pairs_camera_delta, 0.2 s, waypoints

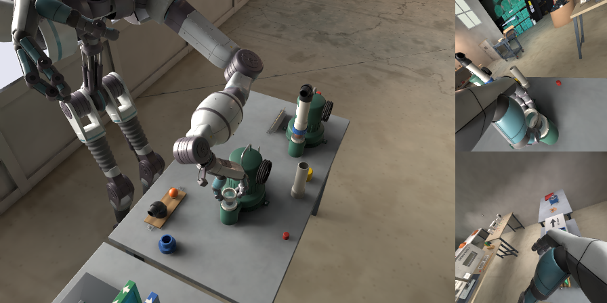R -246 -159 645, 82 55 19, -43 80 -42, 119, tips 21 -14 152, 30 130 154, 6 130 155. L 7 144 1259, -2 72 69, -94 23 -27, 44, tips 22 -25 153, 34 -89 154, 9 -90 154. Base. Camera 1125, 1 -72 -70

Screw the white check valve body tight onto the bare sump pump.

R: position x=+0 y=+0 z=+0 | L: position x=+1 y=+0 z=+0 rotation rx=+0.0 ry=+1.8 rz=+1.7 grip=-17 thumb thumb_x=+3 thumb_y=-37 thumb_z=-11 index index_x=-2 index_y=+17 index_z=-4 middle middle_x=-1 middle_y=+18 middle_z=-7 | base forward=+0 left=+0 turn_left=+0.0
